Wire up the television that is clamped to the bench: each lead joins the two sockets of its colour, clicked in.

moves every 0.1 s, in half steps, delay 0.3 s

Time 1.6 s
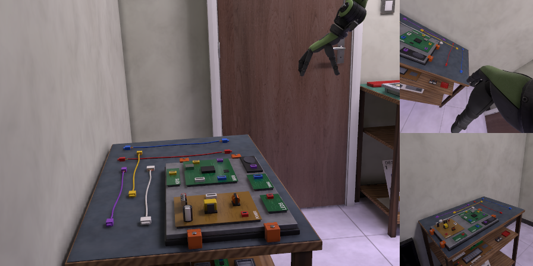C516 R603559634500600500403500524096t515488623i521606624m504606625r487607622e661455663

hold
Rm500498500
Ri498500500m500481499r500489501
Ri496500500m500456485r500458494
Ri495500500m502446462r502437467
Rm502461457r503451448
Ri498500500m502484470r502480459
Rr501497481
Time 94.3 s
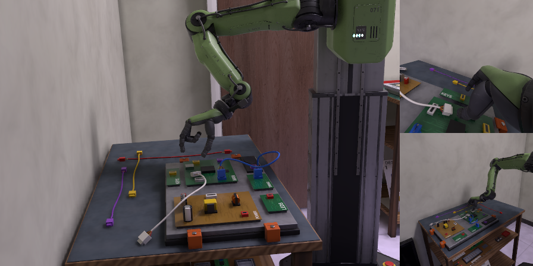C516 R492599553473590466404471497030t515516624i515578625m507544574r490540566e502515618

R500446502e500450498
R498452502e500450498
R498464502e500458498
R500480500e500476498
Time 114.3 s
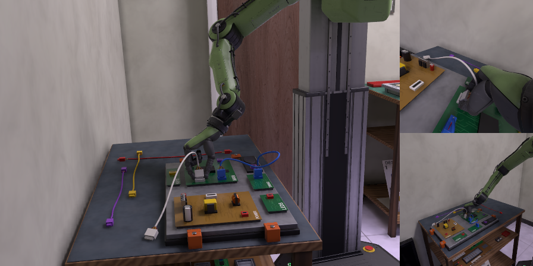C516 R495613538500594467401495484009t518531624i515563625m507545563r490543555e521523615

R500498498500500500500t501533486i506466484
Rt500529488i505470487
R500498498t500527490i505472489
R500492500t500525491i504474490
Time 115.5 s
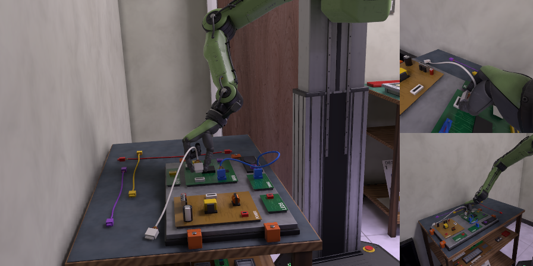C516 R495607539500594465401494484010t517529624i515563626m507545563r490543555e516515615

R500498500502502502500
R490494499507504511500
R476490499516506522500
R464484500532508534500
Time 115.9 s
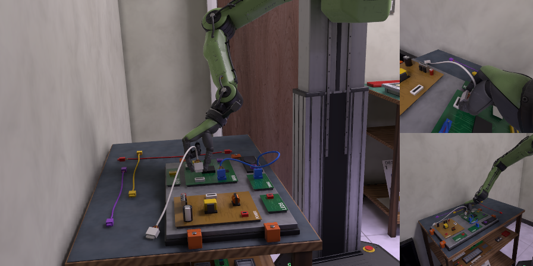C516 R495607539500594465401494484010t517529624i516563626m507545563r490543555e516515615

R457476503550512540500
R467476506560514535500
R479478510566514524500
R489480507567516510500
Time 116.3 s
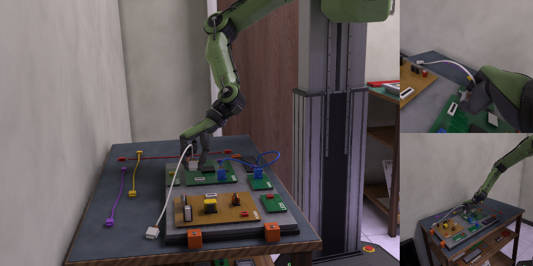C516 R489605540482596481403479486010t516529625i516563626m507545563r490543555e520522611

R496478504567518498500
R510480499566522484500
R522480499564522473500
R526482499550518472500
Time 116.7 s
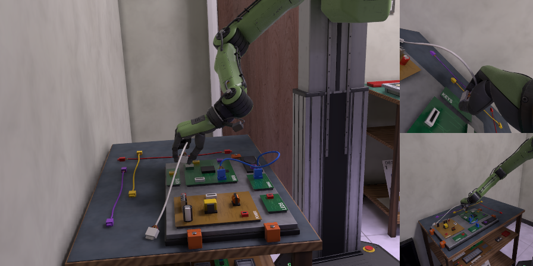C516 R484601543469591528405473485010t516529625i516563626m507545563r490543555e528532598

R522486503533512478500
R512492503516506488500
hold
R500498502500500500500
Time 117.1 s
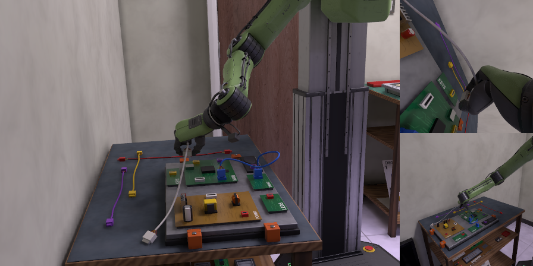C516 R489596544491576565400495492010t516529625i516563626m507545563r490543555e536534582

R500500500500500500500
hold
hold
hold
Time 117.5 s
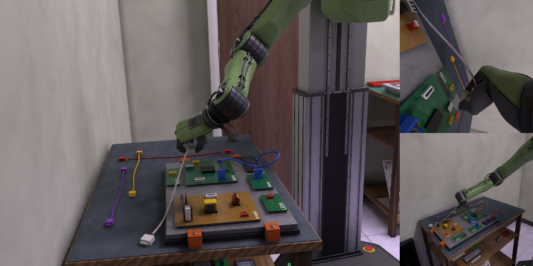C516 R490596545495573568400499494010t516529625i516563626m507545563r490543555e537534581

hold
R500510500e500508500
R500526500e500524500
R500542500e502540500
R500552498e502548498
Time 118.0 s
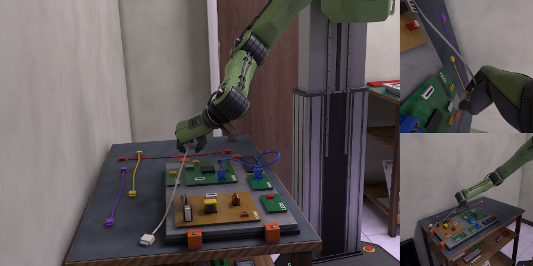C516 R490596545495573568400499494010t516529625i516563626m507545563r490543555e537534581

R500556498e502548498
R500552498e502548498
R500540498e498544500
R500524498e498534502
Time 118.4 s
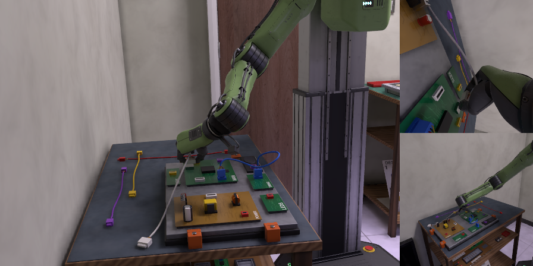C516 R490607545495573568400499494010t516529625i516563626m507545563r490543555e537544580

R500510500
hold
hold
Rt501519494i503480493r500500501
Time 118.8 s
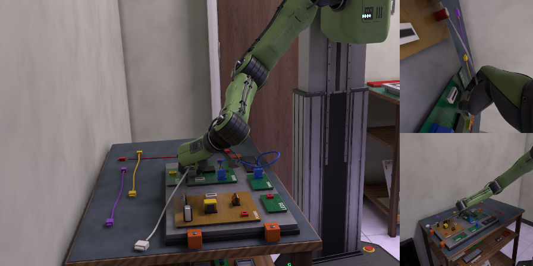C516 R490613545495573568400499494010t516529625i516563626m507545563r490543555e537551581

Rt500508497i501492497m499498503r500499504
R500500500t499494499i499506499m499499508r500497507
Rt499489500i499512500r500499506
Rt499488500i499513500m500500506r500499506
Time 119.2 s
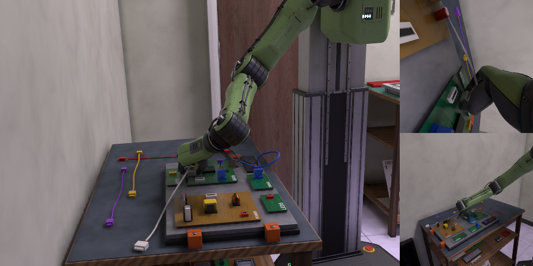C516 R490612545495573568400499494010t516529624i516564626m507544564r490543557e537550581

Rt499493500i499508500m500499504r500499504
Rt500498500i500502500m500500503r500499503
Ri500499500
hold
